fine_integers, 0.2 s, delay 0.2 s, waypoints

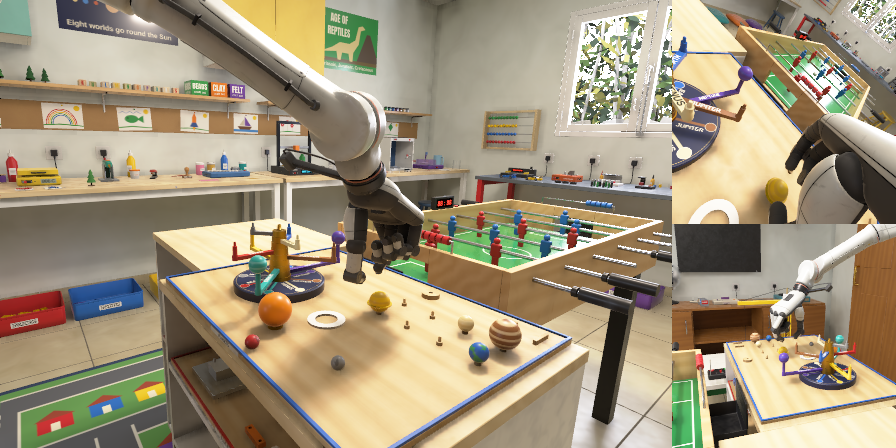R 731 -156 859, -1 1 -100, 92 38 -1, 30, tips 23 31 156, 23 102 158, 9 62 105, -14 57 93, -30 55 84. Base. Camera 292 -677 1101, 56 80 -21, 82 -57 2
73085,-15581,85881,-17336,-26011,-6,2968,2291,3079,15608,2309,10191,15828,862,6162,10526,-1372,5682,9347,-3042,5547,8433,0,0,0

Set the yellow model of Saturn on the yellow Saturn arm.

75234,-16423,84551,-17446,-26123,-97,3015,2251,3025,15694,2256,10190,15760,836,6165,10447,-1382,5707,9290,-3010,5567,8402,-21,51,0
